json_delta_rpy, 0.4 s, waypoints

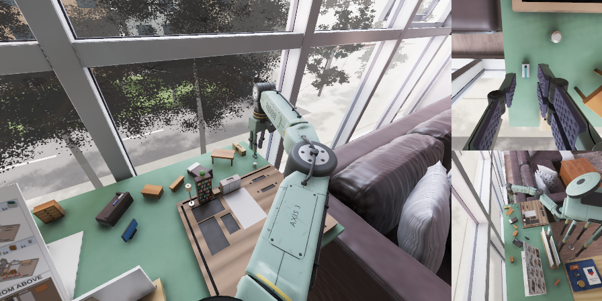R 870 -193 73, 0 0 -100, -43 90 0, 28. Base. Head -4 37. Camera 243 -6 531, 80 -6 -60, -7 -100 0

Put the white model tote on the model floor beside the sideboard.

{"arm": {"position": {"x": 3.0, "y": 0.3, "z": -48.6}, "rotation": {"roll": -0.2, "pitch": -0.3, "yaw": 0.2}}, "base": {"forward": -0.1, "left": -0.1, "turn_left": 0.0}}
